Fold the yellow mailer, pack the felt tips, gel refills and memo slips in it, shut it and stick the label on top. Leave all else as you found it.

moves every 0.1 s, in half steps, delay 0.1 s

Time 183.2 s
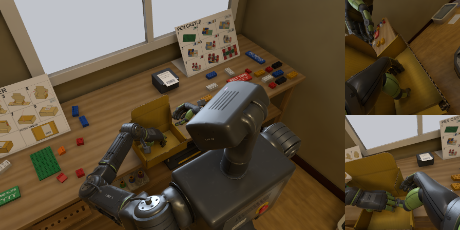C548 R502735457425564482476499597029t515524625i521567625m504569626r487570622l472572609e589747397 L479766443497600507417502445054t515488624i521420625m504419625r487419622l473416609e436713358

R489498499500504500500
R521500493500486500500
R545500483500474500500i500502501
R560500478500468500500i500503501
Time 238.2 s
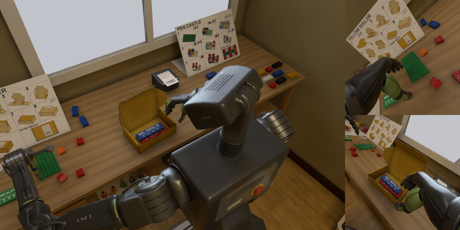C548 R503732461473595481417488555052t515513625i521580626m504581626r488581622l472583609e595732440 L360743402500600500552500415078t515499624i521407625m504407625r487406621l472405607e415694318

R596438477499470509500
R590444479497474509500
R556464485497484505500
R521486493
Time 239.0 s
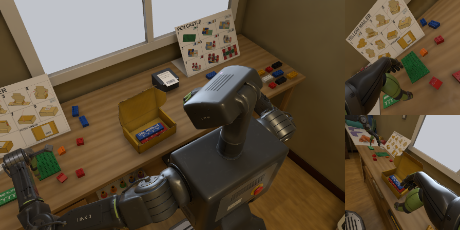C548 R522719456472593474409483537052t515513625i521580626m504581626r488581622l472583609e615724440 L360744402500600500552500415078t515499624i521407625m504407625r487406621l472405607e415694319

B501520500
B501534499
B501544499
B501550499
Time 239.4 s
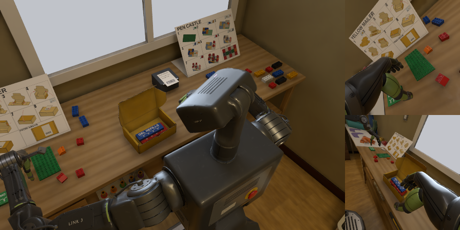C548 R515719452472592474409482537052t515513625i521580626m504581626r488581622l472583609e609724436 L352743397500600500552500415078t515499624i521407625m504407625r487406621l472405607e408694315

B502552499
B502549499
B501541499
B501529500
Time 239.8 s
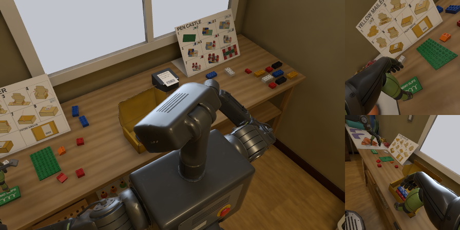C548 R495719439472593475409483537052t515513625i521580626m504581626r488581622l472583609e590724424 L332744386500600500552500415078t515499624i521407625m504407625r487406621l472405607e390694304

B500515500
hold
hold
hold
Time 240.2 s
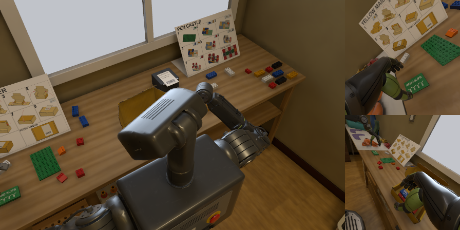C548 R491719437472593475409483537052t515513625i521580626m504581626r488581622l472583609e584724419 L328743383500600500552500414078t515499624i521407625m504407625r487406621l472405607e383694299

hold
hold
hold
hold
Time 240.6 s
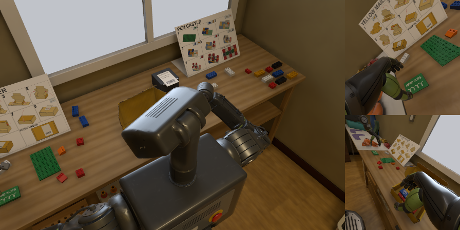C548 R491719437472593475409483537052t515513625i521580626m504581626r488581622l472583609e584724420 L328743383500600500552500414078t515499624i521407625m504407625r487406621l472405607e383694300

hold
hold
L502502499
L501528497
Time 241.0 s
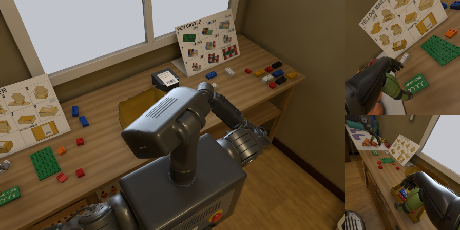C548 R491719437472593475409483537052t515513625i521580626m504581626r488581622l472583609e584724420 L328743383500600500552500414078t515499624i521407625m504407625r487406621l472405607e383694300

L503556497
L504570499500498500500
L502568499
L501552497
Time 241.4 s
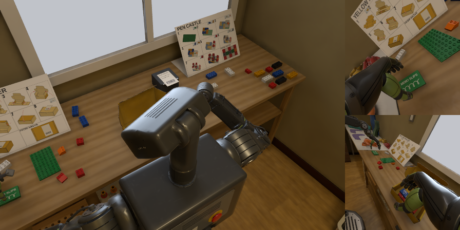C548 R491719437472593475409483537052t515513625i521580626m504581626r488581622l472583609e584724420 L328756383500600500553500415078t515499624i521407625m504407625r487406621l472405607e384698301

L504534499
L504524499
L502524499
L502524499
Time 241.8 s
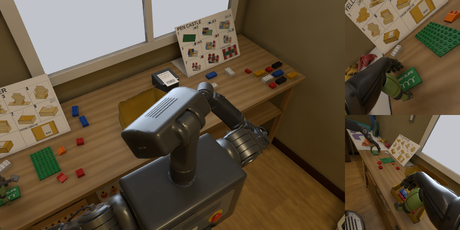C548 R491719437472593475409483537052t515513625i521580626m504581626r488581622l472583609e584724420 L328764383500600500553500415078t515499624i521407625m504407625r487406621l472405607e386702302

L502522499
L502512499
hold
L503504497
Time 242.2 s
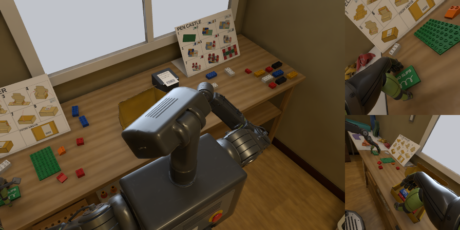C548 R491719437472593475409483537052t515513625i521580626m504581626r488581622l472583609e584724420 L328767383500600501553501415077t515499624i521407625m504408625r487406621l472405607e386704304

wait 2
L501498497m500498501
L501494497t500495500i500505500m500505501r500505500l500504501
Lm500505500
Lt500495500r500505500l500504502
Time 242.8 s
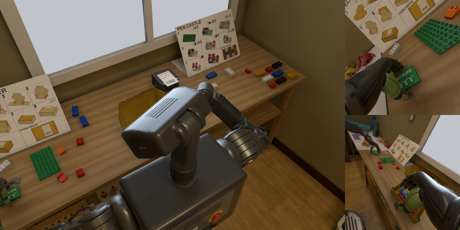C548 R491719437472593475409483537052t515513625i521580626m504581626r488581622l472583609e584724420 L328767383500600500553500415073t515497624i521409625m504409626r487409621l473408608e386704304

Lt500495500i500505500m500505500r500505500l500508501
Lt500495500m500505500r500505500
Lt500495500i500505500m500505500r500505500
Lt500496500i500505500m500505500r500505500l500504500
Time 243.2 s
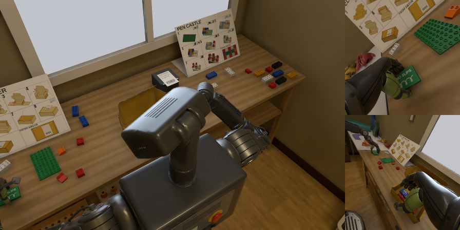C548 R491719437472593475409483537052t515513625i521580626m504581626r488581622l472583609e584724420 L328767383500600500553500415061t515491624i521415625m504416625r487415621l473417609e386704304

Lt500496500i500505500m500505500r500505500l500505500
Lt500496500i500505500m500505500r500505500l500505500
Lt500501500i500505500m500501500r500505500l500505500
Lt500499500i500501500r500505500l500502500
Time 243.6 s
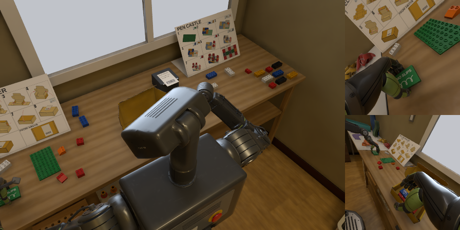C548 R491719437472593475409483537052t515513625i521580626m504581626r488581622l472583609e584724420 L328767383500600500553500415054t515489624i521420626m504421626r487421622l473422609e386704303

Lt500491499i500502499m500502499r501500500
Lt501483498i500505499m500504499r501501500
Lt501481498i500508499m500505499r500503500
Lt500483498i500509499
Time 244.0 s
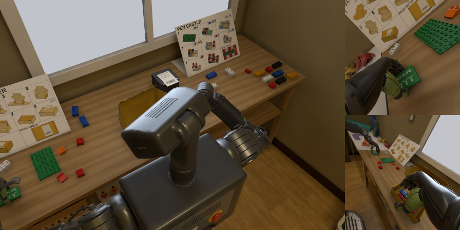C548 R491719437472593475409483537052t515513625i521580626m504581626r488581622l472583609e584724420 L328767383500600500553500415052t516487624i521421625m504421625r488421622l473424609e386704304

Lt500482498i500511499m500507499r500504499l500502500
L502492499
L504476499m500506499l500501500
L502460499
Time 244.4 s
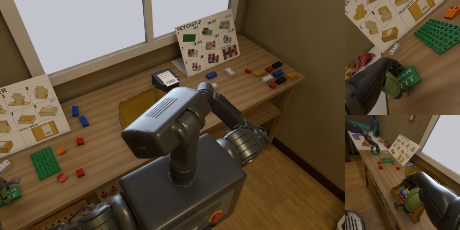C548 R491719437472593475409483537052t515513625i521580626m504581626r488581622l472583609e584724420 L328766383500600500553500415051t516488624i521422625m504422625r487422621l473425609e386704303

L502450499
L502450499
L503450501
L502450499
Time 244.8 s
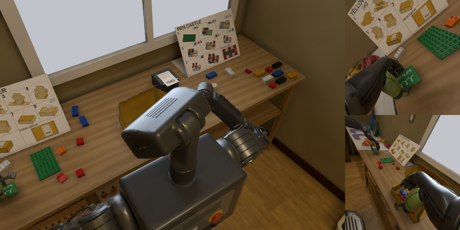C548 R491719437472593475409483537052t515513625i521580626m504581626r488581622l472583609e584724420 L328757383500600500553500415051t516488624i521422625m504422625r487423621l473425609e385700301

L502450499
L503452501
L502470499
hold
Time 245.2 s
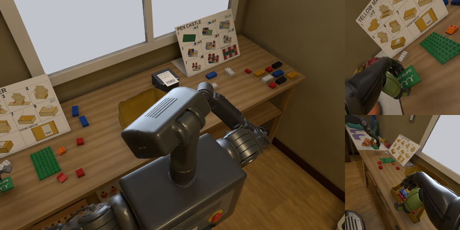C548 R491719437472593475409483537052t515513625i521580626m504581626r488581622l472583609e584724420 L328747383500600500553500415051t516488624i521422625m504422625r487423621l473425609e384697300

hold
hold
L502496499t499481498
hold
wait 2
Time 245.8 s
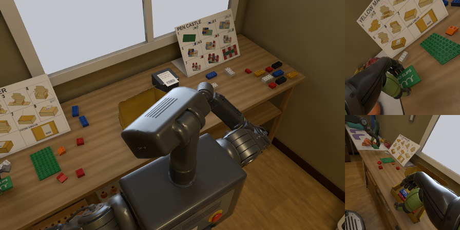C548 R491719437472593475409483537052t515513625i521580626m504581626r488581622l472583609e584724420 L328747383500600500553500415051t516488625i521422625m504422625r487422621l473425609e384696300

B500496500
B500486500
B501471501
B501458502
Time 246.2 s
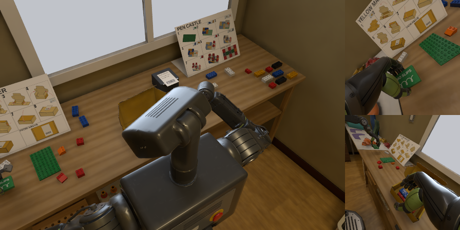C548 R493719438473593475408483537052t515513625i521580626m504581626r488581622l472583609e586724421 L330748384501600501553500415051t515488625i521422625m504422625r487422621l473425609e386696301

B501448502
B501444501
B501445501
B501451502
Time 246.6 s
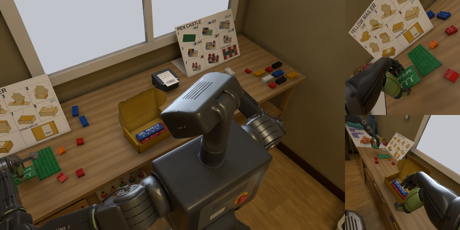C548 R513719452472592474409482536052t515513625i521580626m504581626r488581622l472583609e603724433 L350746397500600500553500415051t515488625i521422625m504422625r487422621l473425609e403696312

B501461502
L496500495 B501474501
hold
hold
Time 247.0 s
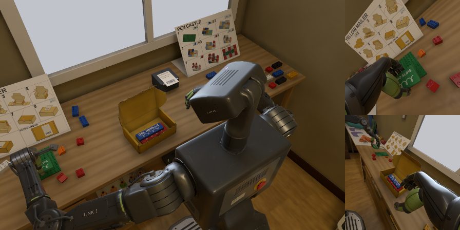C548 R525719460472592474408482536052t515513625i521580626m504581626r488581622l472583609e616724443 L363746405500600500553500415051t515488625i521422625m504422625r487422621l473425609e417696321

hold
hold
hold
hold
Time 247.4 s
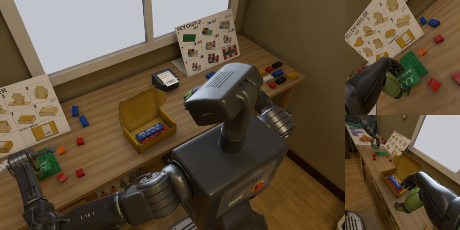C548 R523719459473593474408483536052t515513625i521580626m504581626r488581622l472583609e616724443 L361747403500600500553500416051t515488625i521422625m504422625r487422621l473425609e417696321

hold
hold
hold
hold
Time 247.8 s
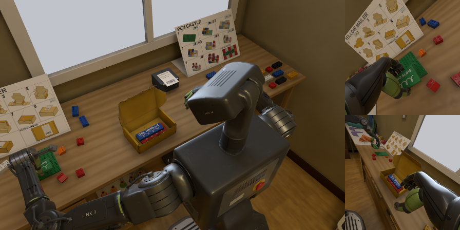C548 R524719460472593474408483536052t515513625i521580626m504581626r488581622l472583609e617724443 L361747404500600500553500415051t515488625i521422625m504422625r487422621l473425609e418696321

L542498518
L582500538
L603498544502498499500
L602494540
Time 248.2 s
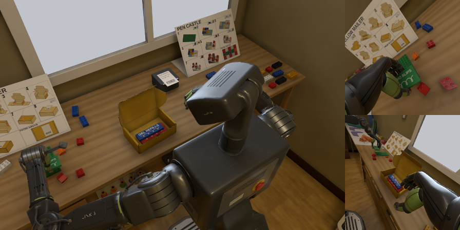C548 R524719459472593474408483536052t515513625i521580626m504581626r488581622l472583609e617724443 L372747409500600500554500416051t515488625i521422625m504422625r487422621l473425609e418697320

L601492536
L602490535502500499500
L604488533502498499500
L603486531
